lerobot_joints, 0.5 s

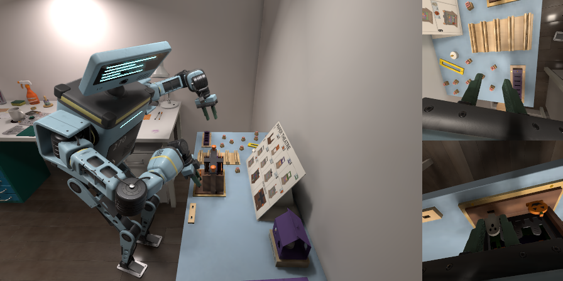R joints 100 22 -89 112 -130 85 -104, 481 -17 46, 39 11 -91, -26 96 0, 29. L joints 120 71 -76 128 -94 93 -36, 445 319 219, 31 0 -95, -95 5 -31, 38. Torso joints 399. Base. Camera 771 -773 778, -24 81 -53, 96 29 0
{"right_j1.pos": 100.4, "right_j2.pos": 21.6, "right_j3.pos": -88.9, "right_j4.pos": 112.2, "right_j5.pos": -129.8, "right_j6.pos": 84.9, "right_j7.pos": -104.2, "right_grip.pos": 26, "left_j1.pos": 119.9, "left_j2.pos": 71.2, "left_j3.pos": -75.5, "left_j4.pos": 128.1, "left_j5.pos": -94.0, "left_j6.pos": 92.9, "left_j7.pos": -36.5, "left_grip.pos": 35, "t1.pos": 399.4, "forward.pos": 0.0, "left.pos": 0.0, "turn_left.pos": 0.0}

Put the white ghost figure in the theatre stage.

{"right_j1.pos": 99.7, "right_j2.pos": 21.8, "right_j3.pos": -89.5, "right_j4.pos": 111.8, "right_j5.pos": -130.7, "right_j6.pos": 84.2, "right_j7.pos": -104.3, "right_grip.pos": 24, "left_j1.pos": 119.9, "left_j2.pos": 71.1, "left_j3.pos": -75.5, "left_j4.pos": 128.1, "left_j5.pos": -94.0, "left_j6.pos": 92.9, "left_j7.pos": -36.5, "left_grip.pos": 35, "t1.pos": 399.3, "forward.pos": 0.1, "left.pos": 0.0, "turn_left.pos": 0.0}
